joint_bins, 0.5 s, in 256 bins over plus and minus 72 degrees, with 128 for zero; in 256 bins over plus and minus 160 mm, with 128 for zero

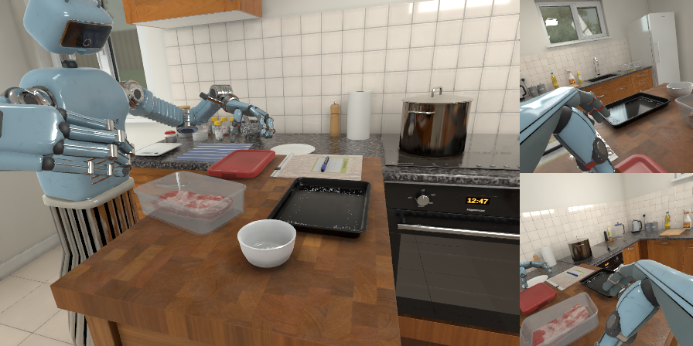R joints 35 67 24 64 114 -109 -2, 448 -394 230, -41 65 -64, 84 54 0, 108, tips 16 23 126, 25 155 127, 7 155 127, -11 156 122, -28 156 103. L joints 11 62 8 125 78 -52 25, 491 194 121, 3 -50 -87, -93 29 -21, 108, tips 17 -24 127, 25 -155 128, 7 -155 127, -12 -156 123, -28 -156 103. Torso joints 389. Camera 847 -725 339, -31 89 -33, 95 31 -6

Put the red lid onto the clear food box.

128 128 128 128 128 128 128 255 128 128 128 128 128 128 128 128 128 128 128 128 128 128 128 109 117 131 139 84 132 144 255 128 128 128 128 128 128 128 128 128 128 128 128 128 128 128 128
